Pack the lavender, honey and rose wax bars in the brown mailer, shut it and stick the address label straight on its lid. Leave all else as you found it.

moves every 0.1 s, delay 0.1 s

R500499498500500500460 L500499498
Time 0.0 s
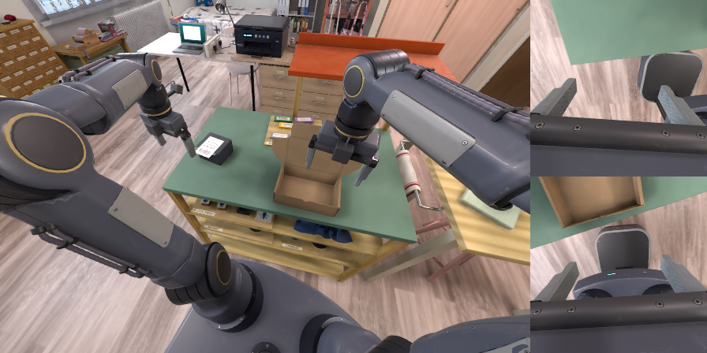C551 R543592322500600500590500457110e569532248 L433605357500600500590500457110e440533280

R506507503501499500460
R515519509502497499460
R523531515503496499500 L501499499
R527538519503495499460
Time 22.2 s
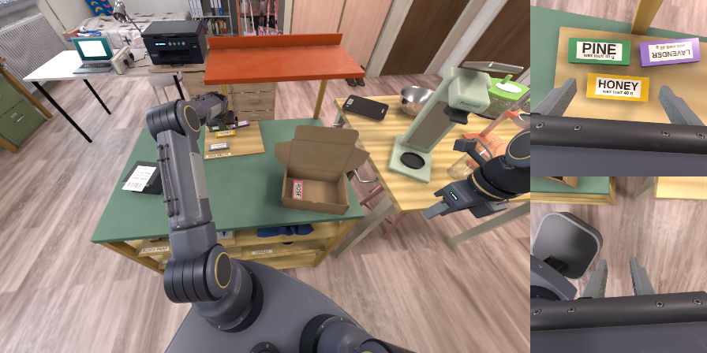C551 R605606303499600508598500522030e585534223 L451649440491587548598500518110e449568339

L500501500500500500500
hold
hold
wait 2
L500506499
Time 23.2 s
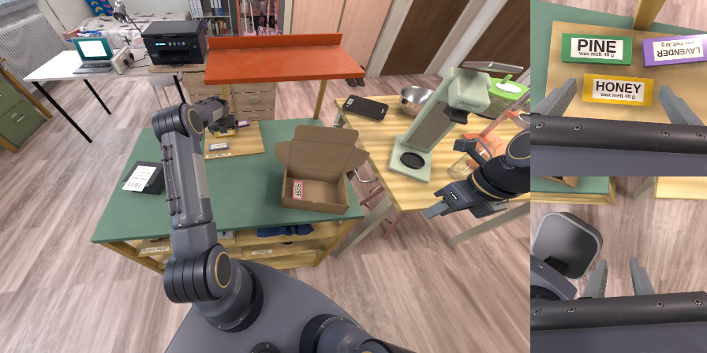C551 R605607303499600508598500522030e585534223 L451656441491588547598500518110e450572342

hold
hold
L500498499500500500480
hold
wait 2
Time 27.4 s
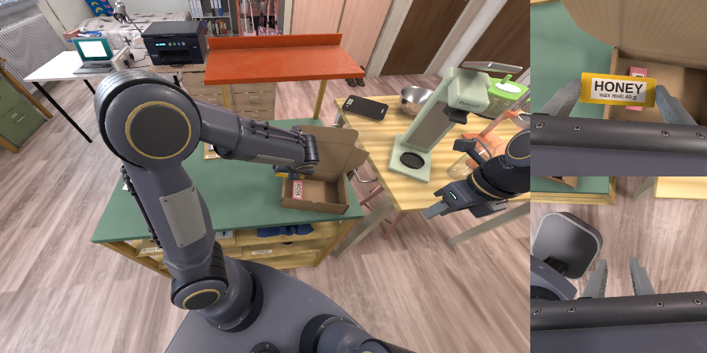C551 R605607303499600508598500522030e585534224 L529630354501588548600503491097e473533295

L552512492500503498500
L547518493500503498500
L541525494501503498500
L529531496
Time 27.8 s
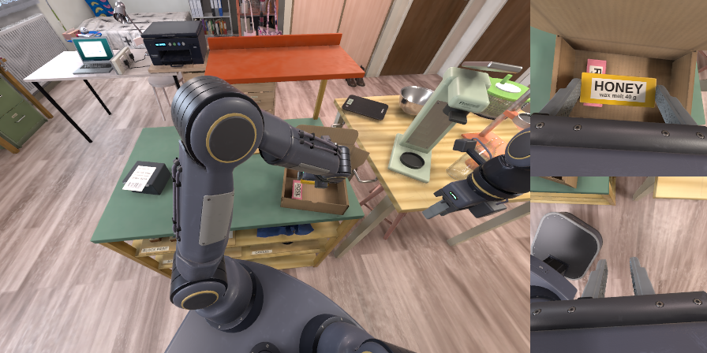C551 R605607303499600508598500522030e585534224 L550638351505588548599501487097e491537298

L518536497500501499500
L508534498500501499500
L502530499e521513505
L499523499
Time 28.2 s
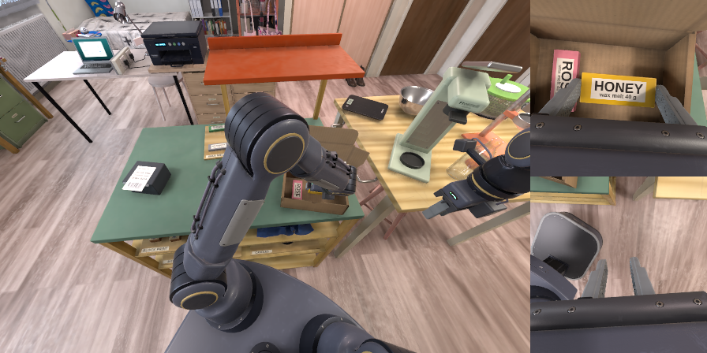C551 R605607303499600508598500522030e585534224 L555651351506588548599501486097e501542299

L499517500
L499511500
L499508500500500500510
L499504499500500500508
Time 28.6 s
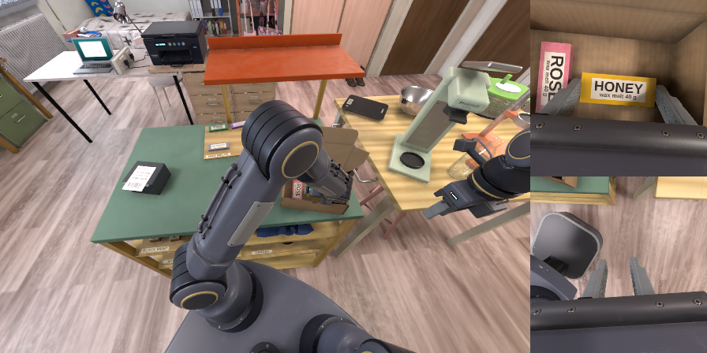C551 R605607303499600508598500522030e585534224 L555659351506588548599500486097e508546300

hold
hold
hold
hold
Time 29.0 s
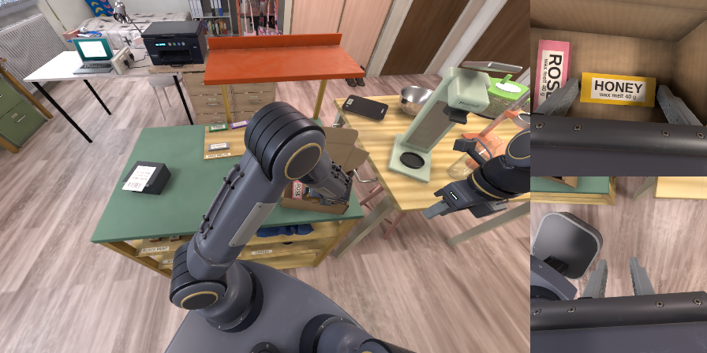C551 R605607303499600508598500522030e585534224 L555659351506588548599500486105e508546300

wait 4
L498499500
hold
hold
L499500500
hold
L499497500
L498482499
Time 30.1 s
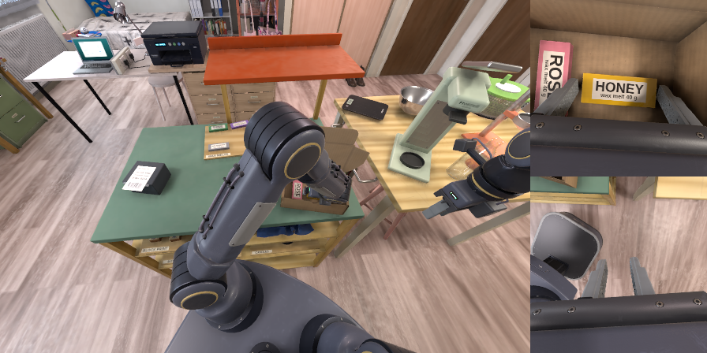C551 R605607303499600508598500522030e585534224 L555659351506588548599500486105e507546300

L497466500
L492459501
L485460502500499500505
L473466504499498501500
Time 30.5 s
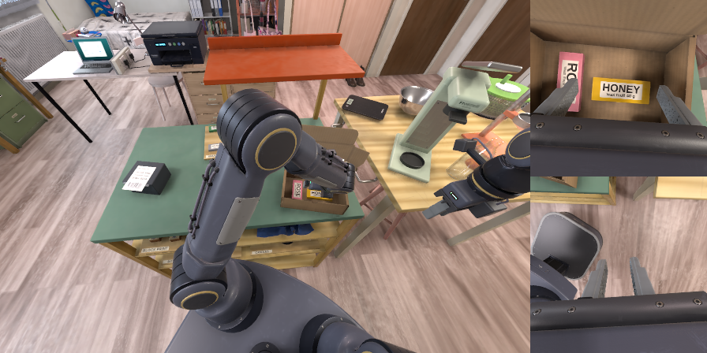C551 R605607303498600508598500522030e585534224 L552643352506587548599500486105e495539299

L462477506499498502500
L452485508499497502500
L447490509499497502500
L445494511499497502500
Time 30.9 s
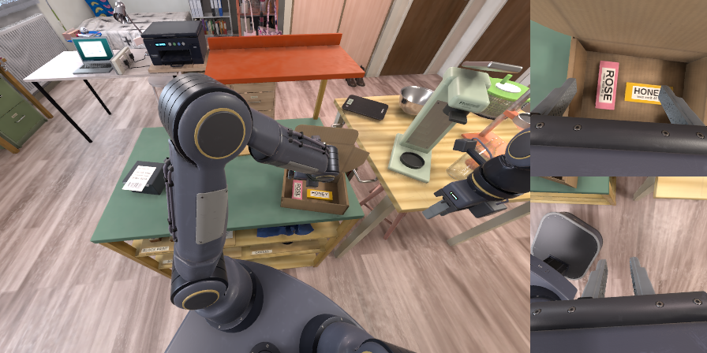C551 R605607303498600508598500522030e585534224 L536636354503588547599502490110e483535298

L445497511499497503500
L446499512499496503500
L447500514500496502500
L448502516501496501500
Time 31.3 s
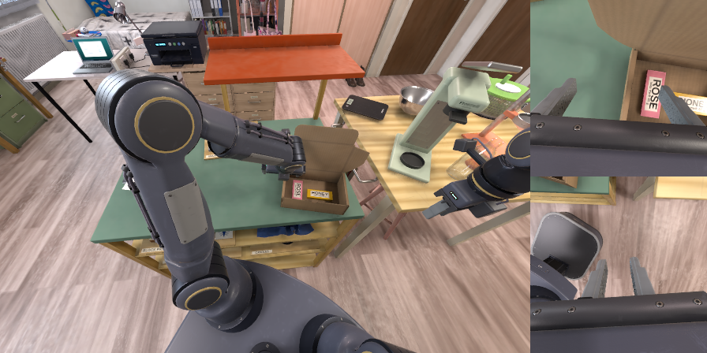C551 R605607303498600508598500522030e585534224 L510635360497589546600506495110e465533296

L449504519501496502500
L453506524502496502500
L457508530503495502500
L463511537504494501500
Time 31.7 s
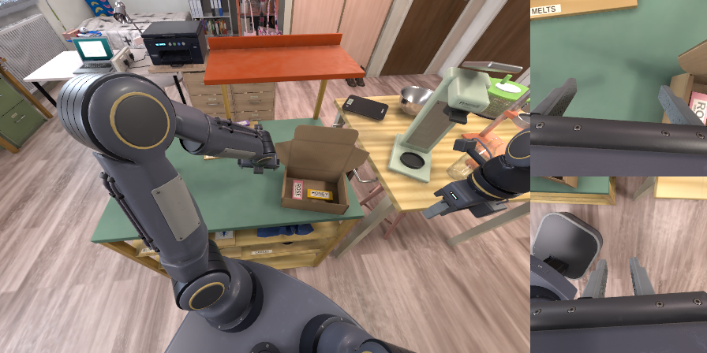C551 R605607303499600508598500522030e585534224 L493638369493588547600508500110e459533296

L469513543504494501500
L477515547505495501500
L484515550506495501500
L490513550506495501500
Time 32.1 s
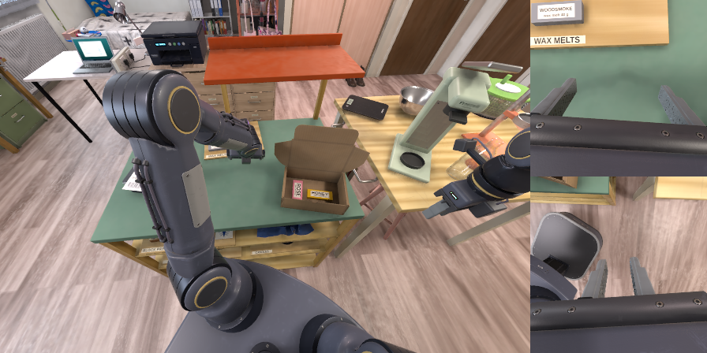C551 R605607303499600508598500522030e585534224 L480645390487584552599509510110e468538309

L493512551506494500500
L494511553505494500500
L495508553505495500500
L495505554505495499500
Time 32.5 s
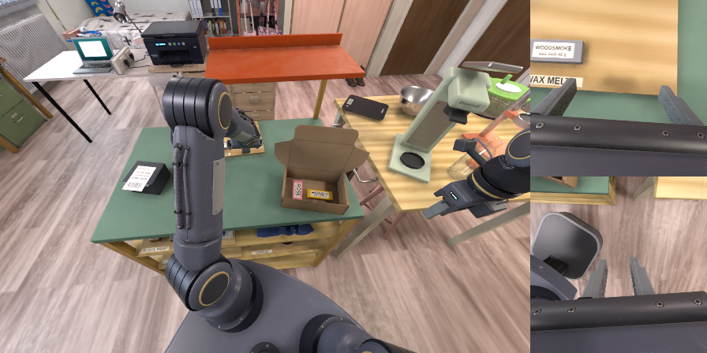C551 R605607303499600508598500522030e585534224 L476649413482580557598509519110e475548324

L495502552504495498500
L494498554503494498500
L493495553503494498500
L492491551502495497500
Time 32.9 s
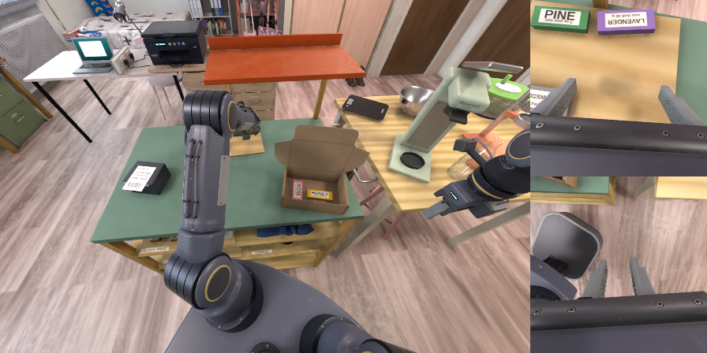C551 R605607303499600508598500522030e585534223 L474650433479578558596506526110e474557333

L490489549501495497500
L490489544501495497500
L491492538501496497500
L493498527501497498500
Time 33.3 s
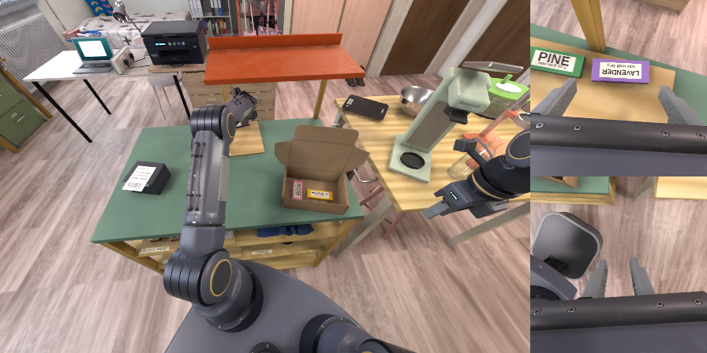C551 R605607303499600508598500522030e585534223 L470646453478579558594502533110e470573344

L495504518
L498509510
L499511503
L500507500
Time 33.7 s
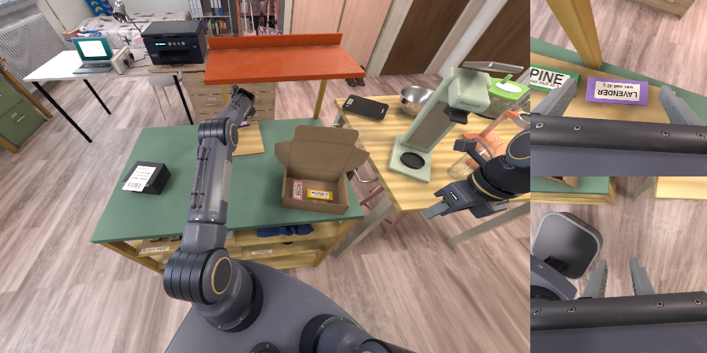C551 R605606303499600508598500522030e585534223 L468649460478579557594501535110e469585350

hold
hold
L500498499500500499500
hold
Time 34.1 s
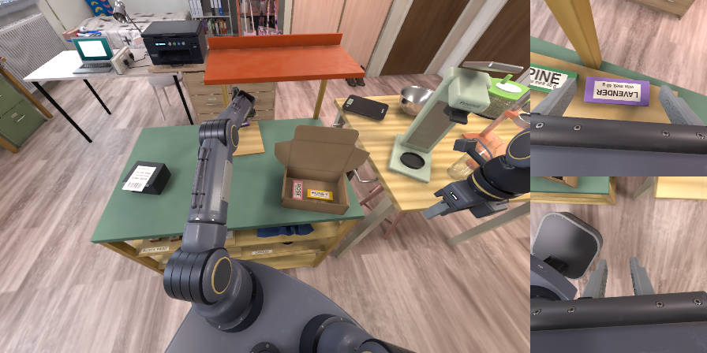C551 R605606303499600508598500522030e585534223 L468650460478579558594500535110e469586350

hold
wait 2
L501499498
hold
hold
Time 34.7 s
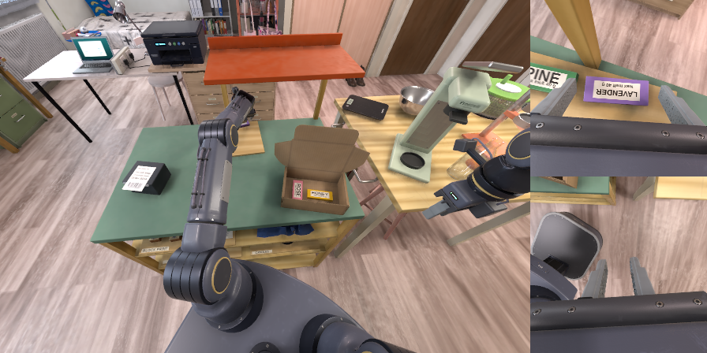C551 R605607303499600508598500522030e585534223 L468650460478579558594500535110e469586350

hold
L500506499
L500513500
L499516499
L499512499
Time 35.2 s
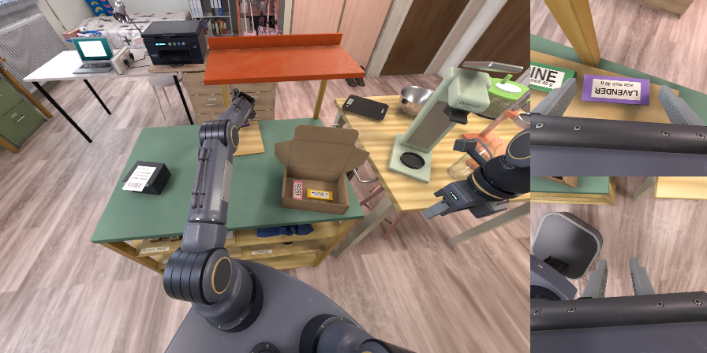C551 R605606303499600508598500522030e585534223 L468653460478579557594500535110e470588351

L500507499
hold
hold
L500498498500500500480
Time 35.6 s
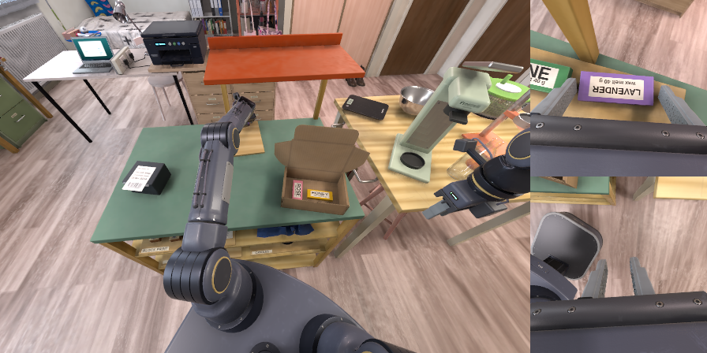C551 R605607303499600508598500522030e585534223 L468657460478579558594500535110e470590351

hold
hold
L499499499
hold
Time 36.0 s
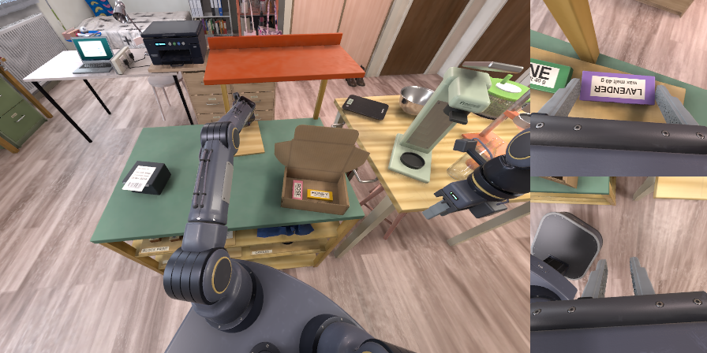C551 R605606303499600508598500522030e585534223 L468657460478579557594500535098e470589351

hold
L500498499
L500494499
L500488499
L500481499
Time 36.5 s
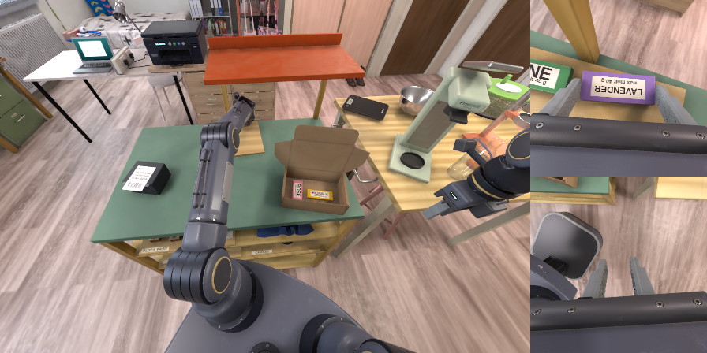C551 R605607303499600508598500522030e585534223 L468656460478579557594500535097e470589351

L500479499
L501486498
L501494499
hold
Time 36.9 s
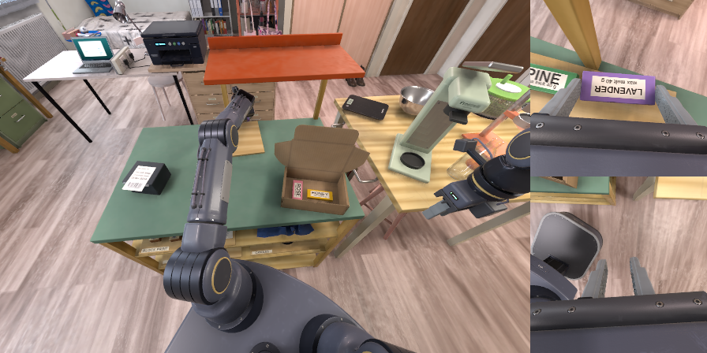C551 R605606303499600508598500522030e585534223 L468649460478579557594500535097e470586350

hold
L500493494500500501490
L501487488500501501500
L505489475500502501500
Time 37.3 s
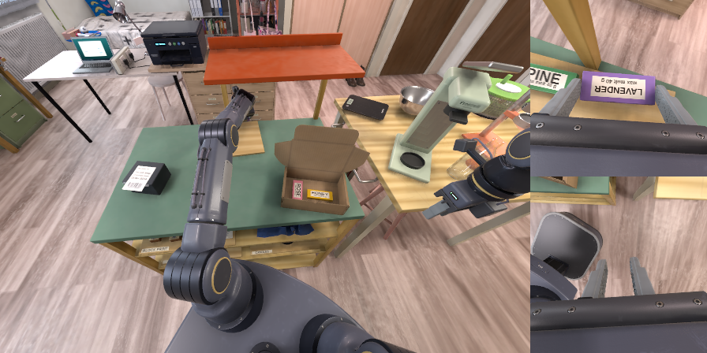C551 R605607303499600508598500522030e585534223 L468649459478579557594500535097e470585350

L506498461500503502500e497457479
L508503451500504502500
L508504446499504502500
L508502443497504502500
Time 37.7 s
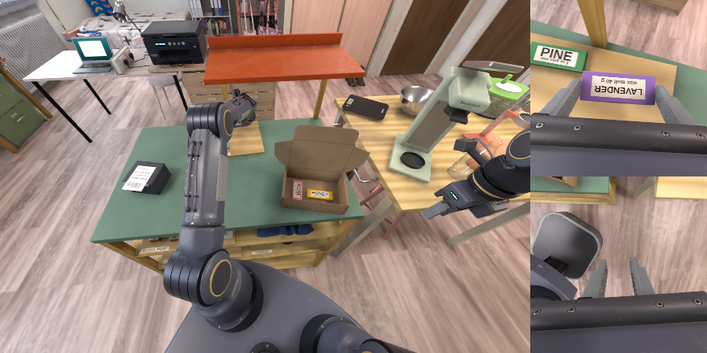C551 R605606303499600508598500522030e585534223 L471647443479578559595503530097e470563338

L508499443497504502500
L508495443497505502500
L507491444496505502500
L507487444496504502500
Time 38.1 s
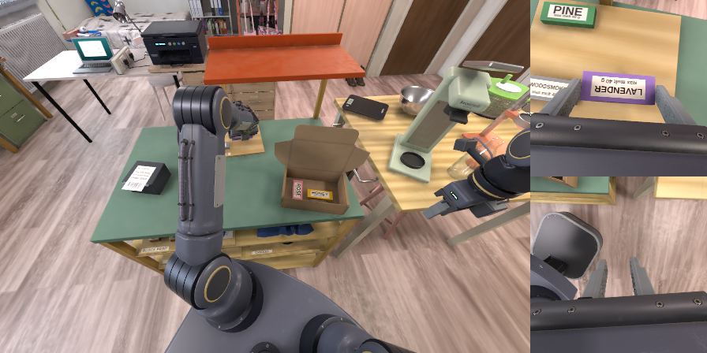C551 R605606303499600508598500522030e585534223 L474646422481579558597506525097e472551328

L507485446496504501500
L509483448495504501500
L511481448495504501500
L515480448496505501500
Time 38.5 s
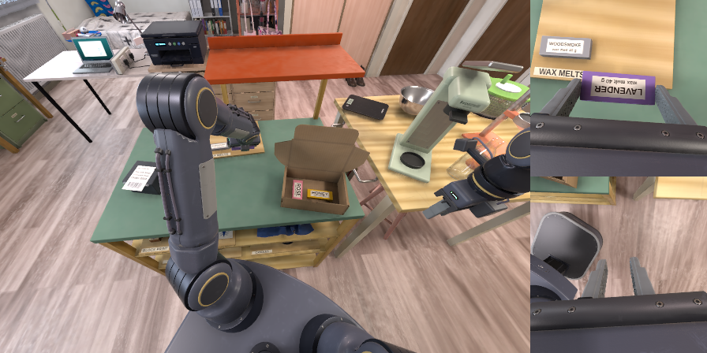C551 R605606303499600508598500522030e585534224 L478639397484583554598509517097e466538308

L517481449496505501500
L521483451496505501500
L525485453496504501500
L531487455497505500500
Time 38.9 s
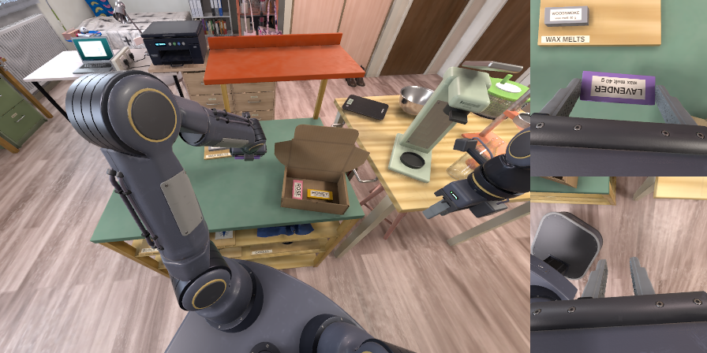C551 R605606303499600508598500522030e585534224 L485633378487585551599510510097e459534298

L536488458498505500500
L541491463498505500500
L547494468499506499500
L550498477501506498500
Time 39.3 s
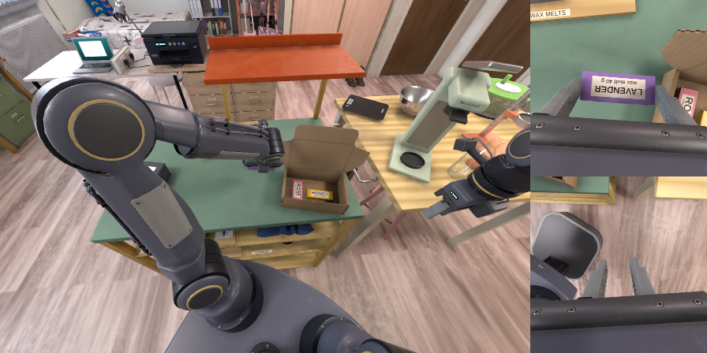C551 R605606303499600508598500522030e585534224 L503628359491586549600510501097e457532292

L553500486502505498500
L556503494503505497500
L557506501504505497500
L555508506505505496500
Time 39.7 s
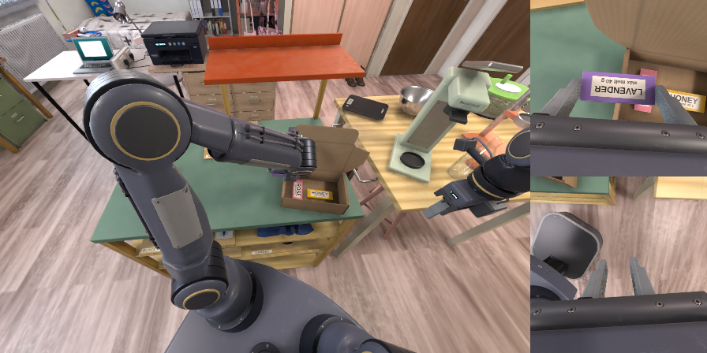C551 R605606303499600508598500522030e585534224 L522628354496585552600507495097e468532294

L554511510505505496500
L549517512505504496500
L544522512505504496500
L534529510504503497500
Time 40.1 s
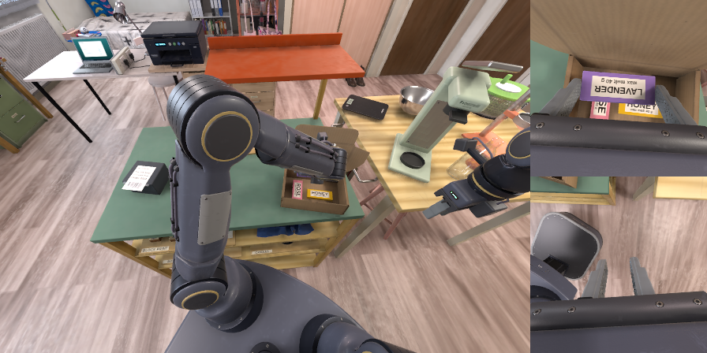C551 R605606303499600508598500522030e585534224 L545634358504582558599503489097e488537298

L522535507502502498500
L511535504
L504533502501501499500e526516504
L500525501
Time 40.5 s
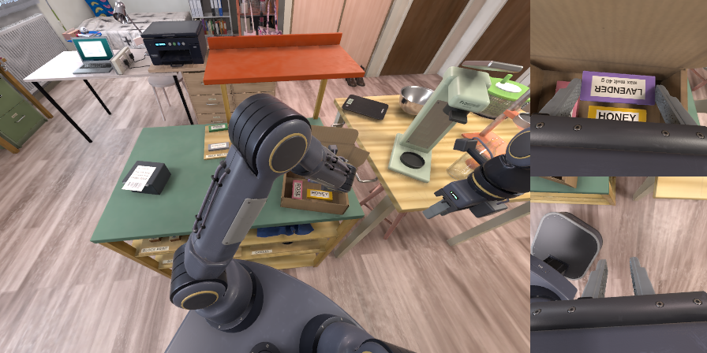C551 R605606303499600508598500522030e585534224 L556648361508579560599501486097e504544300

L498518500
L499511499
L499509499500500500510
L499505500500500500508
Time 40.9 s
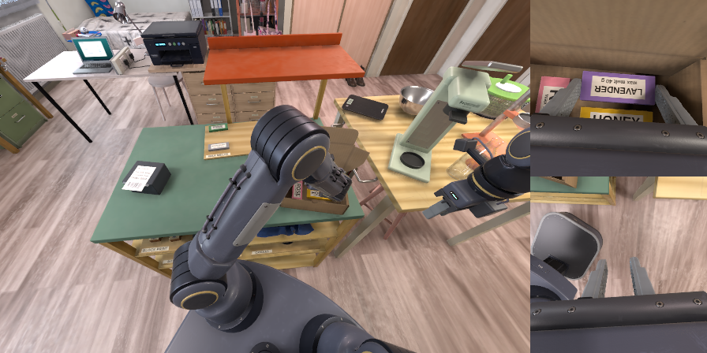C551 R605606303499600508598500522030e585534224 L557657362509579561599500486097e511549301

hold
hold
L499499499
hold
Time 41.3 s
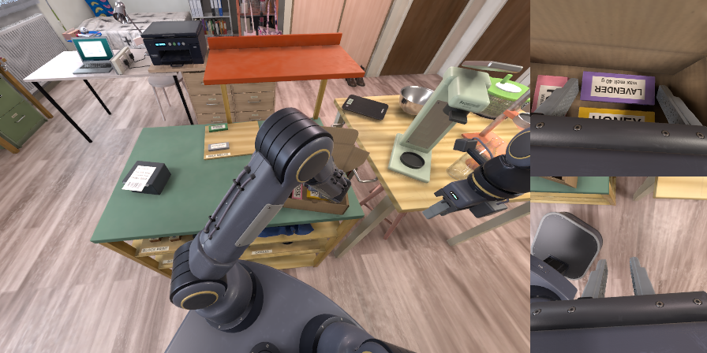C551 R605606303499600508598500522030e585534224 L557658362509579561599500486105e512549301

L499500499
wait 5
L498499500
hold
hold
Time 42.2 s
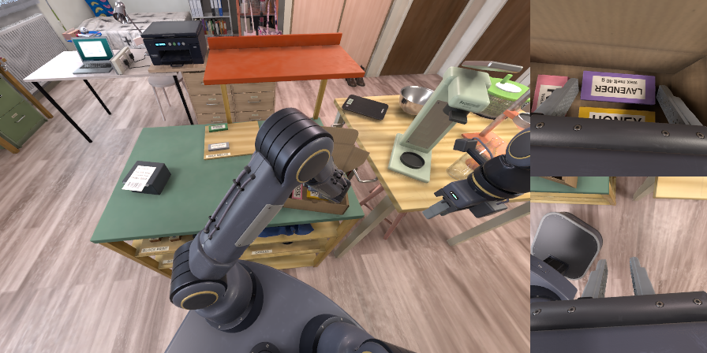C551 R605606303499600508598500522030e585534224 L556658362509579561599500486105e512549301

hold
R494498512500493500495 L498484500
R489498525501486500500 L497467499500501500500
R487498532501483501500 L493455498499505501500
R487497531501482501500 L487454496498509503460
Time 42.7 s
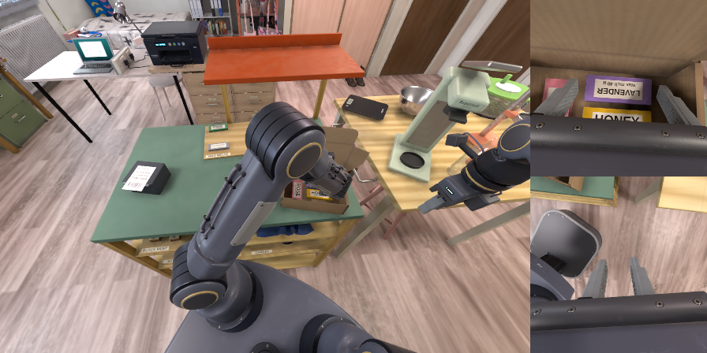C551 R603606310497600508594500534027e586534231 L556649362509579560599500484105e502543301

R487497531501482500500 L482459495497513504460
R487497532501482500500 L480466493496516505460
R487497533501482501500 L478474493496517506460
R488497532501482501500 L478478494496517506460
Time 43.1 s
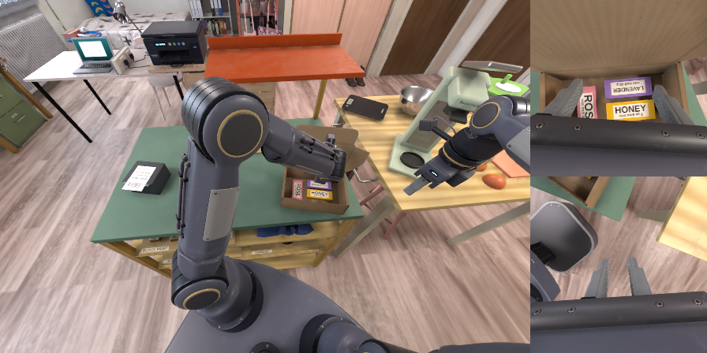C551 R598605324494599508582500558025e588537244 L549633359516583554593505465079e481536301

R488497531501482500500 L478479495496517506460
R487497531501482500500 L478480495496517506466
R487498531501483501500 L478481495496517505500
R487498532501482501500 L478481497496518505500
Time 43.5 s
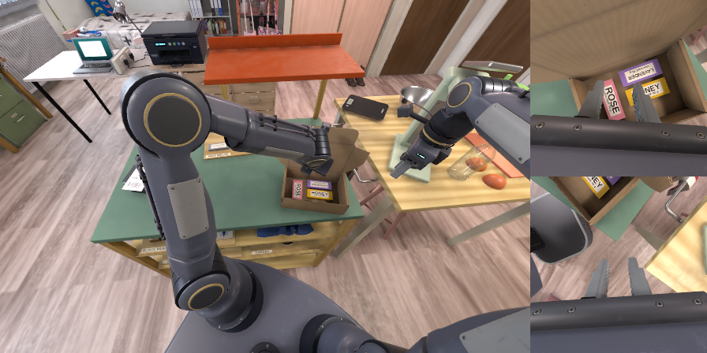C551 R593604337491599507563501578025e589541258 L540625357521587544581510442025e464534300

R487498532501482500500 L478481499496517506500
R486498533501482500500 L477481501496517506500
R486498532501483501500 L477481503496518506500
R485498532501482501500 L477481506496518506500
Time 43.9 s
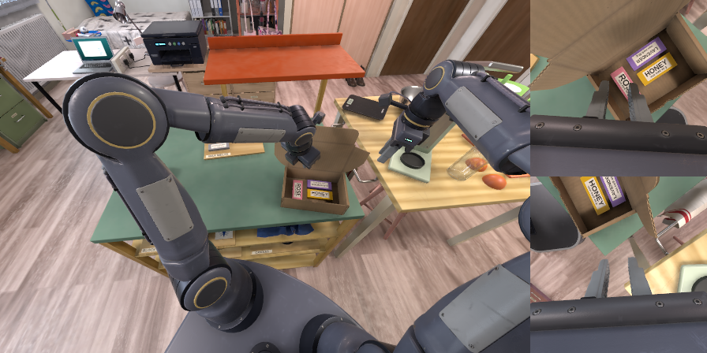C551 R587603352488599505541501591025e588549273 L530617357524591533563511423025e454534298

R486499530501483501500 L479482508496517505500
R488501527501485500500 L480482510496517505500
R491506518501490500500 L482483512496518506500
R495510510501494500500 L485485513496518506500
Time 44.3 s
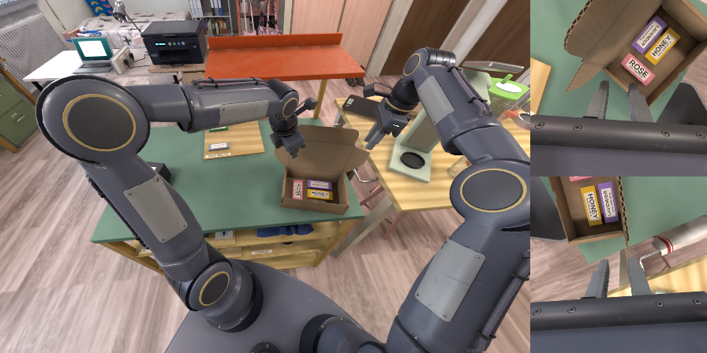C551 R582604364487599502518500598025e583559286 L521609361524595521541510409025e450535298

R499507503 L489488514496517505500
R500502500 L492490514497517505500
L496492513497517505500
L500494513496517505500
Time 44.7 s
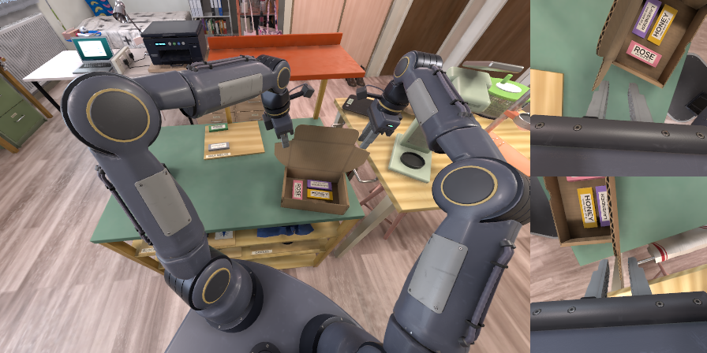C551 R581606366486599502515500599025e583560287 L517604367521597510516507401025e453537304

L503497514496518505500
L504500512497517504500
L504505508498512503500
L503510505499508502500
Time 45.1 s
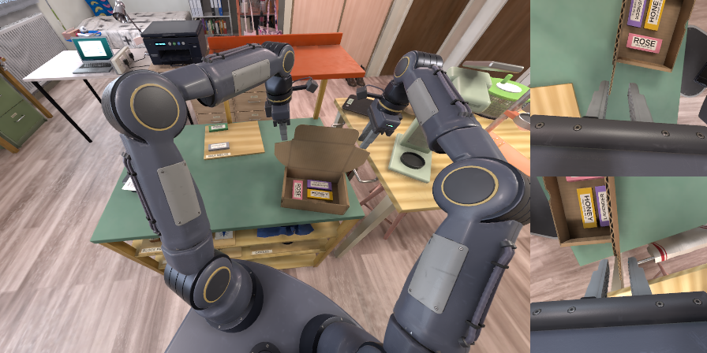C551 R581606366486599502515500599025e583559286 L518603373516599500490502400025e459541313

L501508502
L500502500500501501500
hold
hold
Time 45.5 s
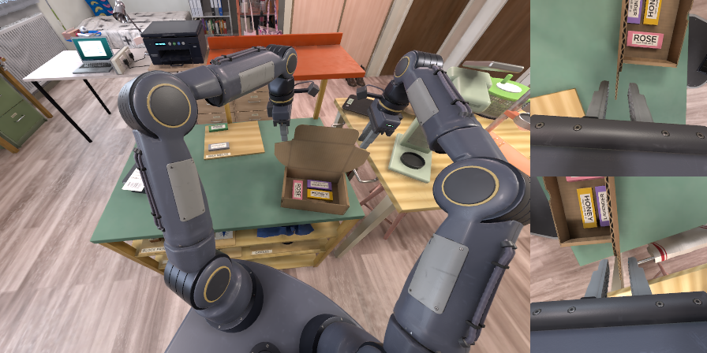C551 R581606366486599502515500599025e583559286 L518606374514599498485500401025e460542315

hold
hold
L501499498
hold
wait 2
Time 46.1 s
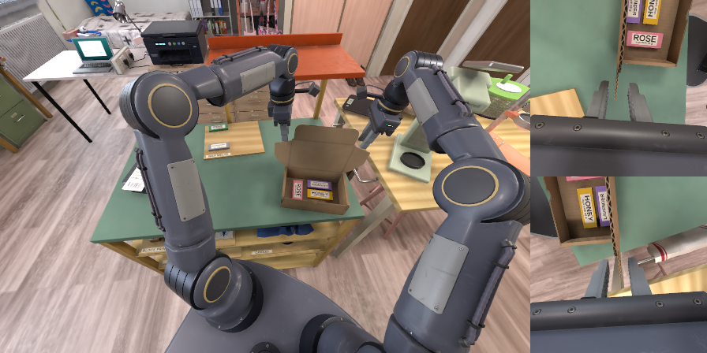C551 R581606366486599502515500599025e583559287 L519606374514599498486500401025e460542315

R499508500 L499508500
R497517500 L498517500
R498522500 L497522500
R499519499 L498520499500499500500
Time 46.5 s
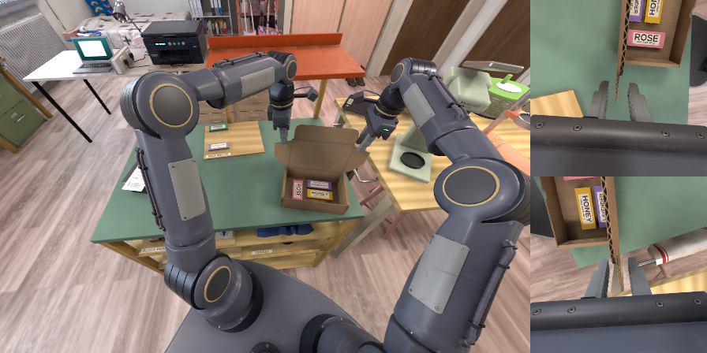C551 R580611366486599502515500599025e584560286 L518611374514599498485500401025e460542315

R500512498 L500512499
hold
hold
R500499499500501500475 L500499499500500500475
L500499499
